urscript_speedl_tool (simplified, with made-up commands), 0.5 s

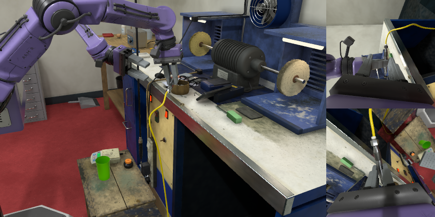R 35 313 936, 18 98 8, -96 16 25, 15. L -64 277 926, 84 25 -49, -10 94 32, 45. Camera 1301, 0 41 91, 100 -1 0

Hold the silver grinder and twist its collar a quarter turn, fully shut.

right: speedl(in_tool([0.002, 0.034, -0.054, 0.03, -0.01, 0.30]), a=5)
right: rq_move(254)
left: speedl(in_tool([0.006, 0.016, 0.013, 0.25, -0.12, -0.07]), a=5)
left: rq_move(146)
